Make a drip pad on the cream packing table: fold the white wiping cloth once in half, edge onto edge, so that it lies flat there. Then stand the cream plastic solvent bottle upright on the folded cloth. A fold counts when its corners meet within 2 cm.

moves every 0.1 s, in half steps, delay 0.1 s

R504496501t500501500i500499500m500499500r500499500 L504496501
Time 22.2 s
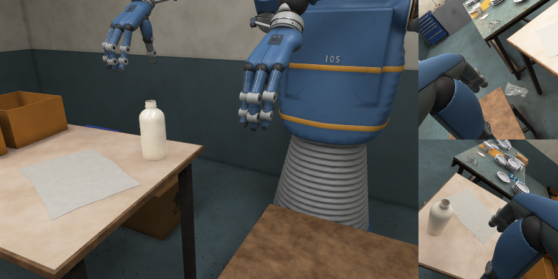C522 R432538545500600500450500413153t526483696i537667699m507668700r478668694e531414553 L536560453500600500550500587154t526517696i537333698m507332700r478331694e646433466

R502496494499502502500t500509502i500491501m500491500r500491500 L511496499
R498498480498506506500t500512502i500487501m500488500r500488500 L523494495
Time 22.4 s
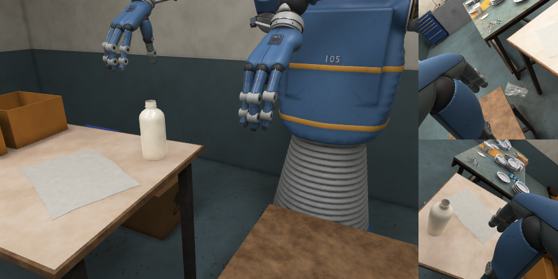C522 R432538545500600500450500413153t526484697i537665699m507667700r478667694e531414553 L536560453500600500550500587154t526517696i537333698m507332700r478331694e646433466

R495500458494512511500t500516501i500487500m500488500r500488500 L546494488
R491504432492520516500t500511500i500488500m500488500r500488500 L572492480
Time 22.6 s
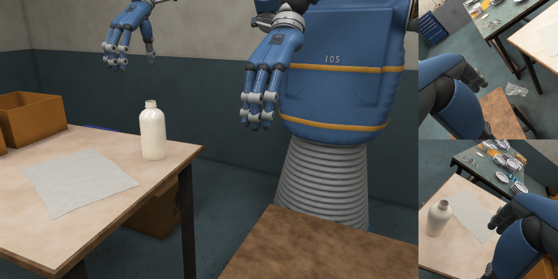C522 R431538543499600499449499414137t527493698i537655700m507658700r478658694e531414552 L537560453500600500550500587154t526517696i537333698m507332700r478331694e647433466

R486506407489526522500t500509499i500488500m500488500r500488500 L596490471
R483508391487532525500t500511500i500487500m500488500r500488500 L614488466
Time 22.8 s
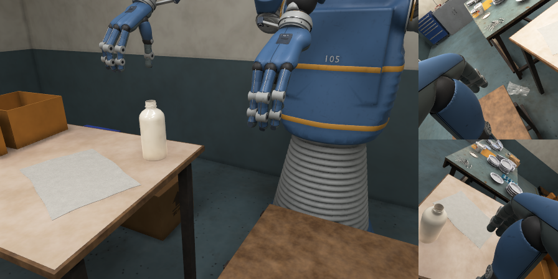C522 R430539538495600497444495417121t527501698i537647700m507650700r478650694e534415550 L543560451500600500550500587154t526517696i537333698m507332700r478331694e650431465

R480512382486534529500t500512500i500488500m500488500r500488500 L624488463
R479514377486534529500t500512500i500488500m500488500r500488500e563554418 L628486464
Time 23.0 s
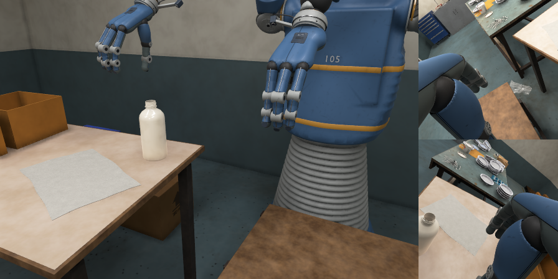C522 R428539528488599494437488423106t527508698i537638700m507642700r478642694e538416545 L552559448499600500550501587154t526517696i537333698m507332700r478331694e658429462

R478514375484534530500t500510500i500488500m500488500r500488500e557548430 L630488465
R478514375484534530500t500509500i500488500m500488500r500488500e553550435 L630488465
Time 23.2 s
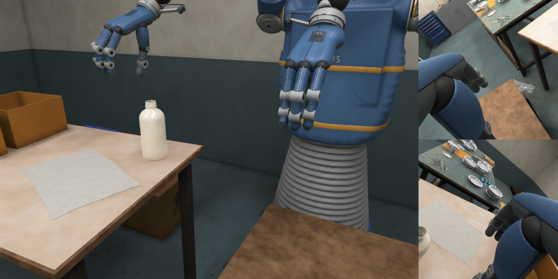C522 R425541518480598493431480430091t527515698i537631700m507634700r478634694e544420539 L562558445499600500550501586154t526517696i537333698m507332700r478331694e667427460

R479512377484536530500t500510500i500488500m500488500r500488500e559568423 L630488463
R481514380486536531500t500509500i500495500m500488500r500488500e569594405 L628488462
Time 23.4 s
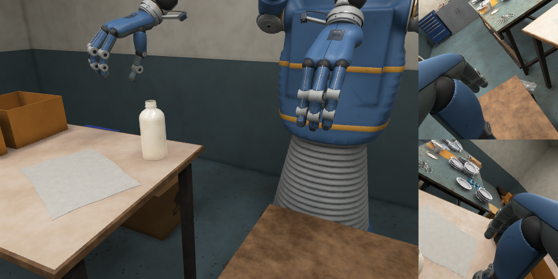C522 R423542508471595491427472438078t527521698i537623700m507626700r478627694e549423535 L572557443498600500550501586154t526517696i537333698m507332700r478331694e677425459

R484514387487532527500t500509500i500495500m500495500r500495500 L612490466
R488512403488524523500t500508500i500497500m500495500r500496500e560604414 L588492474
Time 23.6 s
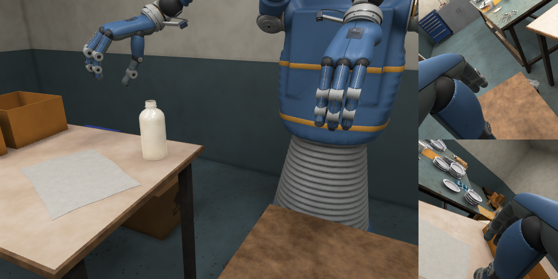C522 R420543499463592490423464447066t527527698i537619700m507619700r478619694e554428529 L582556440498600500550501586154t526517696i537333698m507332700r478331694e687425458

R490510421491520520500t500503499i500495499m500498499e538578441 L564494483
R488508435492518518500t500501500i500498500m500497500r500498500e516552465 L550494489
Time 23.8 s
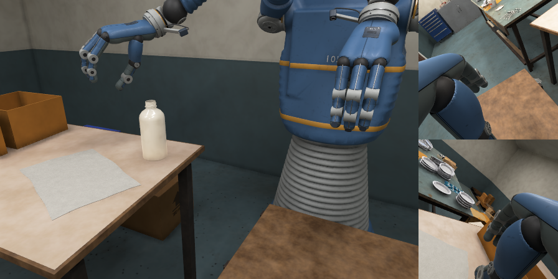C522 R419544491457590491422458454059t527532698i537616700m507617700r478618694e559435522 L589556437498600500550501586154t526517696i537333698m507332700r478331694e696425457

R490508440492516516500t500504500i500498500m500499500r500499500e501536477 L539494490
R495514444491514514500t501513498i500494499m500497499e494534481 L530494493
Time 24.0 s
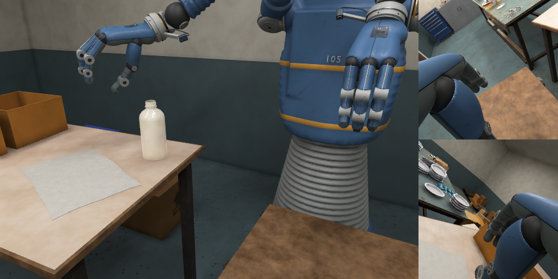C522 R418544485452588491422453459057t527532698i537615699m507616699r478617694e562439519 L593556436499600500550500587154t526517696i537333698m507332700r478331694e700425457

R500516443493514515500t500501500i500499500m500499500e492534480 L523496495
R501520446493514515500i500503501m500500501e490536480 L516496497
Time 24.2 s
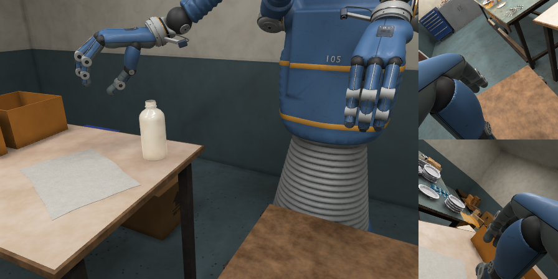C522 R417545481449586491422450463047t527540697i537611699m507614699r478616694e562441518 L595555436499600500550500587154t526517696i537333698m507332700r478331694e703425457

R501520446493514515500t499494501i500504501m500501501e485538480 L516496497
R510532444494516513500e484544478
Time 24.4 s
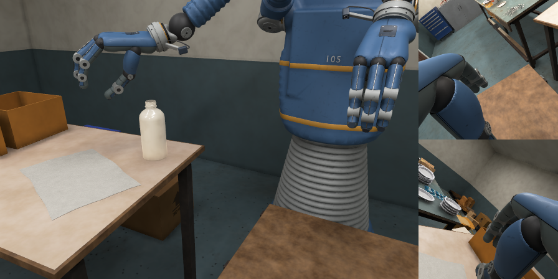C522 R417547476445583492422446468053t527535698i537614700m507615700r478616694e562443517 L596555435500600500550500587154t526517696i537333698m507332700r478331694e705425458

R519546443491516514500e483552475
R528560440491518514500e482562471
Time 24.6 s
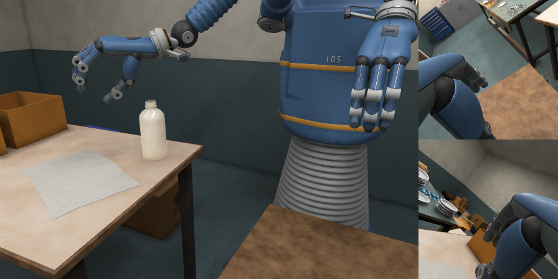C522 R417549471442581493423442472055t526534698i537615700m507615700r478616694e562446515 L597555435500600500550500587154t526517696i537333698m507332700r478331694e706425458

R542580438491518516500e468570470
R550594437491520516500e445572475
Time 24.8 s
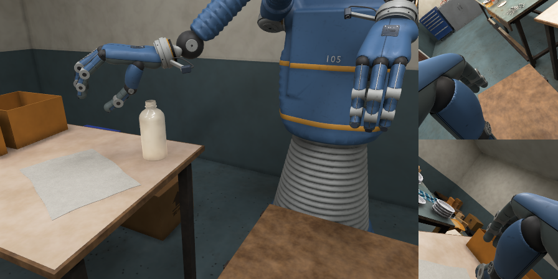C522 R419554466438578494424439478055t526534698i537615700m507615700r478616694e561449513 L597555435500600500550500587154t526517696i537333698m507332700r478331694e706425458

R559604435491520516500e425578479
R561610436491520516500e409590483 L501498503
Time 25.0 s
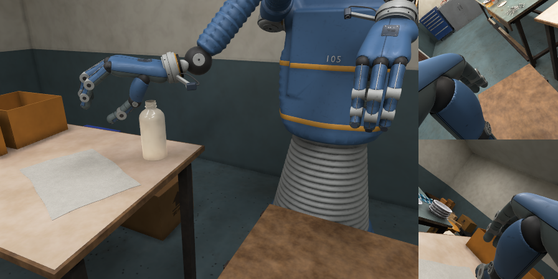C522 R423562461434575496426434484055t526534698i537615700m507615700r478616694e559454511 L597555435500600500550500587154t526517696i537333698m507332700r478331694e706424458

R562610434491520514500e400608484
R559608435491520514500e399630486
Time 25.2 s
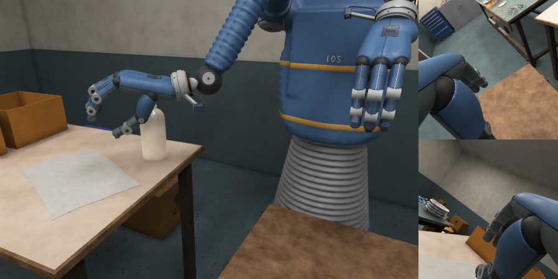C522 R428570456430572499429430490055t526534698i537615700m507615700r478616694e553461509 L598555435500600500550500587154t526517696i537333698m507332700r478331694e706424458

R556600438491518514500e413640490
R547588446490514511500e436644489
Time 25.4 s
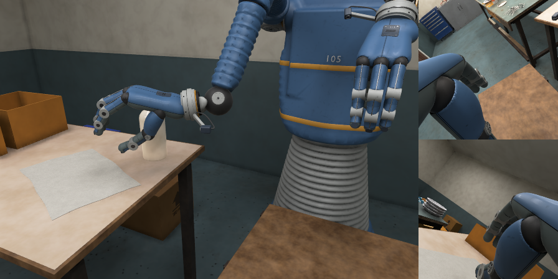C522 R433579450427568503432427496055t526534698i537615700m507615700r478616694e546469508 L598555435500600500550500587154t526517696i537333698m507332700r478331694e706424458

R534568461491510510500e462622494
R524546472e484594492
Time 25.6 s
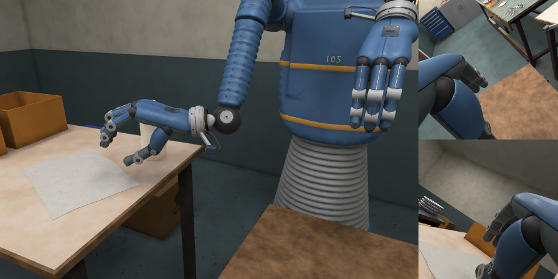C522 R437586446425566505434425501055t526534698i537615700m507615700r478616694e541481507 L598556435500600500550500587154t526517696i537333698m507332700r478331694e706424458

R511524485495500503500e493560496
hold
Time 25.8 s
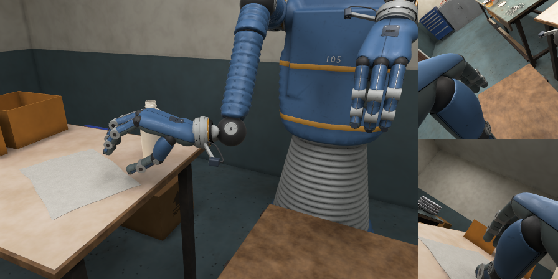C522 R439590444424564506436423504055t526534698i537615700m507615700r478616694e539489506 L598555435500600500550500587154t526517696i537333698m507332700r478331694e706424458

hold
R499496502498498499500
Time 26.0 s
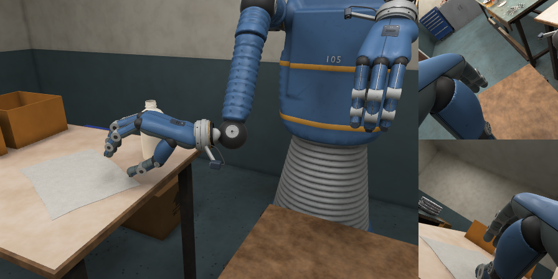C522 R439591443423564505436423504055t526534698i537615700m507615700r478616694e539491506 L598555435500600500550500587154t526517696i537333698m507332700r478331694e706424458

hold
hold
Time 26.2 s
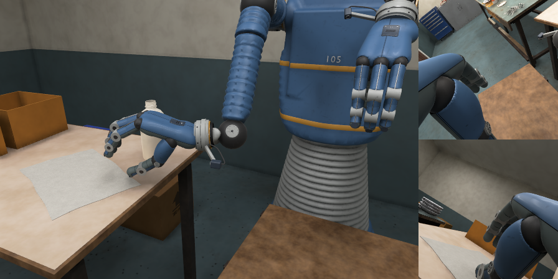C522 R439591443423564505436423504055t526534698i537615700m507615700r478616694e539491506 L598555435500600500550500587154t526517696i537333698m507332700r478331694e706424458

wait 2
L499494504
R501494504
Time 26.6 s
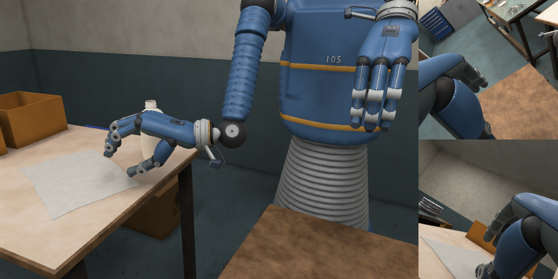C522 R439591443423564505436423504055t526534698i537615700m507615700r478616694e539491506 L598555435500600500550500587154t526517696i537333698m507332700r478331694e706424458

hold
R501494504 L501494504
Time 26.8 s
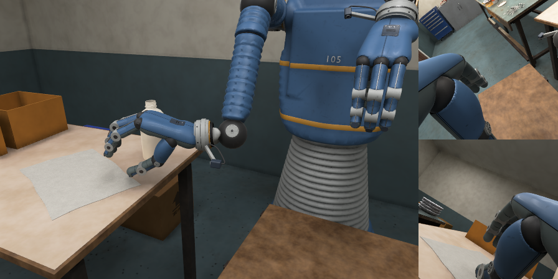C522 R439591443423564505436423504055t526534698i537615700m507615700r478616694e539491506 L598555435500600500550500587154t526517696i537333698m507332700r478331694e706424458

L501496504
hold
hold
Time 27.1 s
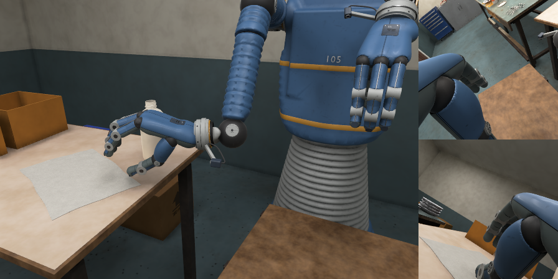C522 R439591443423564505436423504055t526534698i537615700m507615700r478616694e539490506 L598555435500600500550500587154t526517696i537333698m507332700r478331694e706424458

R486504504
R475514504
R468528506
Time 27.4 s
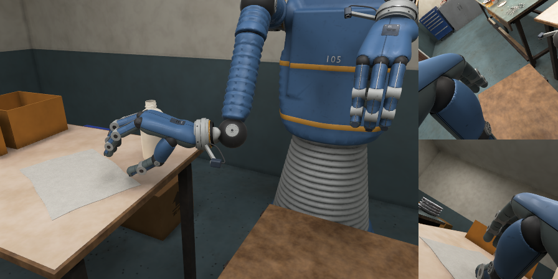C522 R439591443423564505436423504055t526534698i537615700m507615700r478616694e539490506 L598555435500600500550500587154t526517696i537333698m507332700r478331694e706424458

R473540506
R484540505
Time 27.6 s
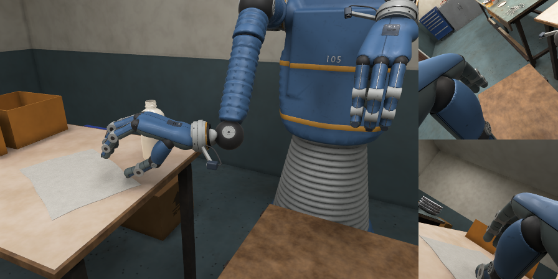C522 R436593443424564505436423504055t526534698i537615700m507615700r478616694e537493507 L598555435500600500550500587154t526517696i537333698m507332700r478331694e706424458

R492536504
R497522503
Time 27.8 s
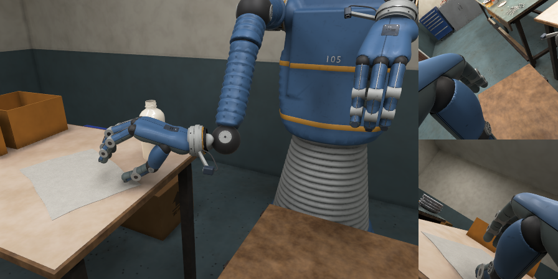C522 R435597444424564505436424504055t526534698i537615700m507615700r478616694e536497507 L598555435500600500550500587154t526517696i537333698m507332700r478331694e706424458

hold
hold
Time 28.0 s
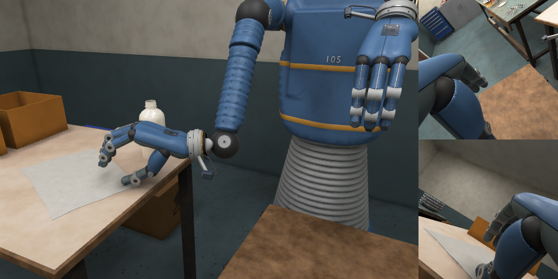C522 R434599444423564505436423504053t526536697i537615700m507615700r478616694e536500507 L598555435500600500550500587154t526517696i537333698m507332700r478331694e706424458

Rt500497501
Rt500496501
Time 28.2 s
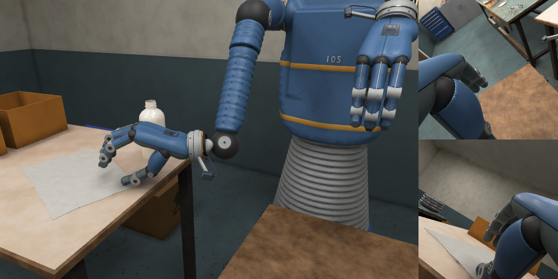C522 R434599443423564505436423504052t526537697i537615700m507615700r478616694e536500507 L598555435500600500550500587154t526517696i537333698m507332700r478331694e706424458

hold
R507498504t500494501
R518496504
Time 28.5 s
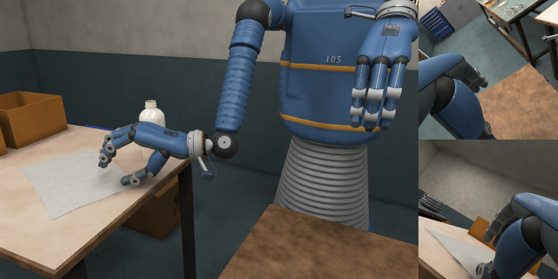C522 R434599443423564504436423504052t526537698i537615700m507615700r478616694e536500507 L598555435500600500550500587154t526517696i537333698m507332700r478331694e706424458

R537494502t500493501
R559496499e512506496
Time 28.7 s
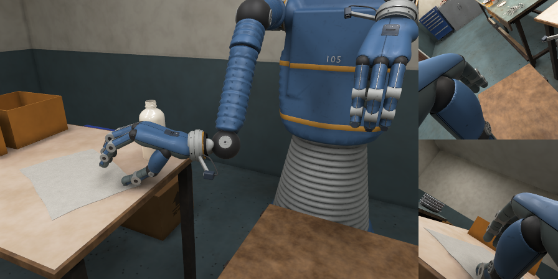C522 R435599444423564504436423504052t527537698i537615700m507615700r478616694e536499507 L598555435500600500550500587154t526517696i537333698m507332700r478331694e706424458

R573496497t500493501e512504496
R582498495e511506497
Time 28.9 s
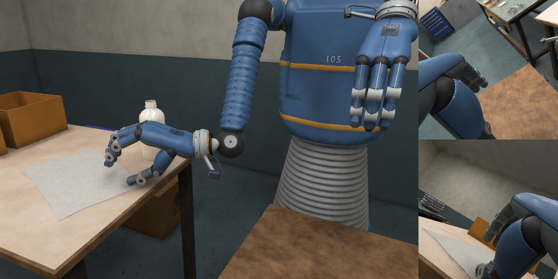C522 R440599443423564504436423504054t527535698i537615700m507615700r478616694e538498506 L598555435500600500550500587154t526517696i537333698m507332700r478331694e706424458

R573500497e504512499
R559500499e500512500
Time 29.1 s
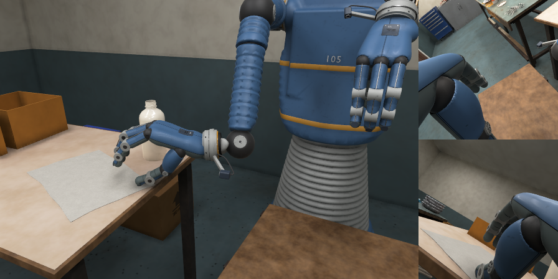C522 R446598443423564504436423504055t527534698i537615700m507615700r478616694e539497506 L598555435500600500550500587154t526517696i537333698m507332700r478331694e706424458

R538496500t500496500e497510501
R520484502e493500502
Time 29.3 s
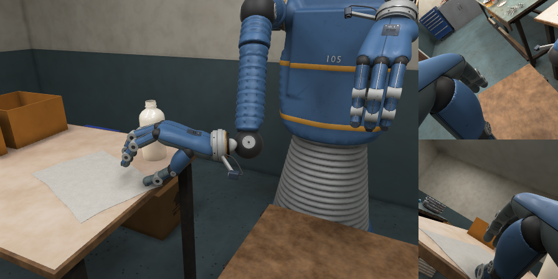C522 R451598442423564504436423504055t527534698i537615700m507615700r478616694e539496506 L598555435500600500550500587154t526517696i537333698m507332700r478331694e706424458

R509474503e497486503
R503462503
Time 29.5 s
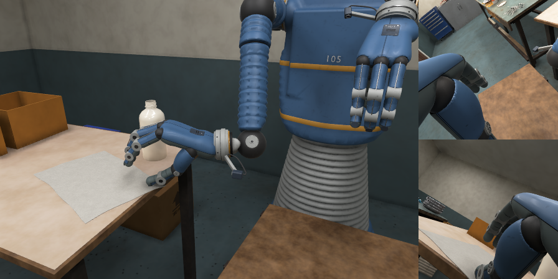C522 R452598442423564504436423504058t526531698i537615700m507615700r478616694e539496506 L598555435500600500550500587154t526517696i537333698m507332700r478331694e706424458

R510460501500500500500t500502500
R531474502501500503500t500504500e507498498
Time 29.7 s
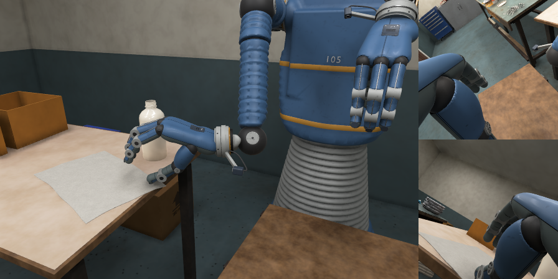C522 R453595442423564504436423504059t526530698i537615700m507615700r478616694e539493506 L598555435500600500550500587154t526517696i537333698m507332700r478331694e706424458

R559490500500500506500e510522495
R584504500501500509500e520542490
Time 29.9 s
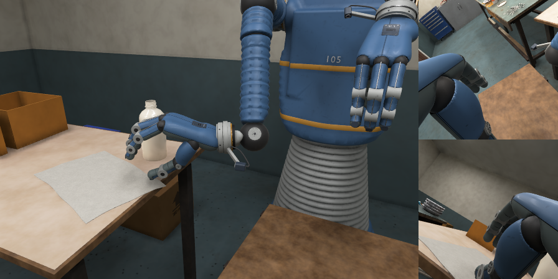C522 R455592442423564504436423503056t527533698i537615700m507615700r478616694e539490506 L598555435500600500550500587154t526517696i537333698m507332700r478331694e706424458

R595522500502500513500
R595544500502502520500
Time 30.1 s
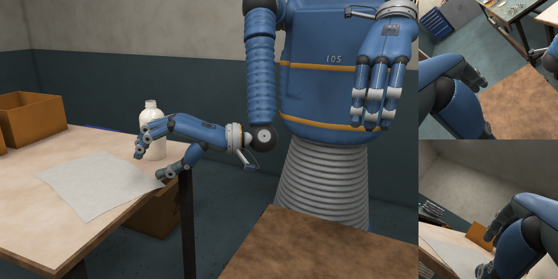C522 R462593442421562504438421503055t527534698i537615700m507615700r478616694e540491506 L598555435500600500550500587154t526517696i537333698m507332700r478331694e706424458

R576568500501502521500
R548592501500500519500
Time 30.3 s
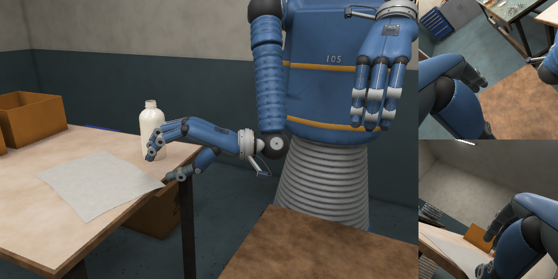C522 R469596442418558505442418503055t527534698i537615700m507615700r478616694e544496505 L598555435500600500550500587154t526517696i537333698m507332700r478331694e706424458

R514594502499500515500
R484580505501498511500
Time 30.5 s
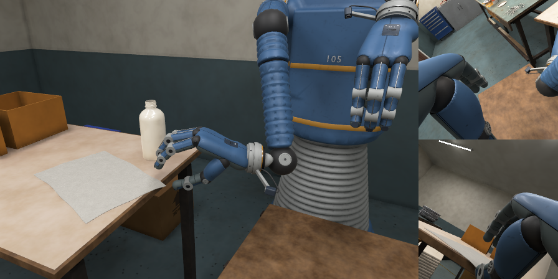C522 R473603442415553506447415503055t527534698i537615700m507615700r478616694e549507504 L598555435500600500550500587154t526517696i537333698m507332700r478331694e706424458

R463554503
R449528502 L499496504
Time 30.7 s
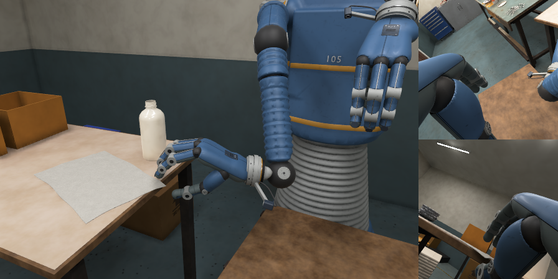C522 R471610442414550507450414503055t527534698i537615700m507615700r478616694e550519505 L598555435500600500550500587154t526517696i537333698m507332700r478331694e706424458

R445510501
R451500501
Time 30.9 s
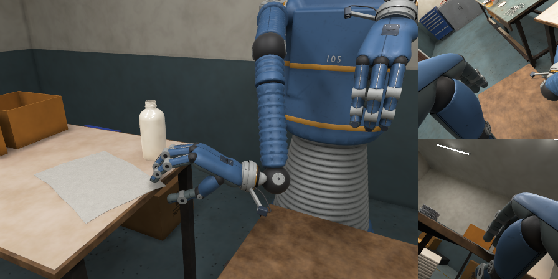C522 R467612442413549506451413503055t527534698i537615700m507615700r478616694e549524506 L598555435500600500550500587154t526517696i537333698m507332700r478331694e706424458

R466498501
hold
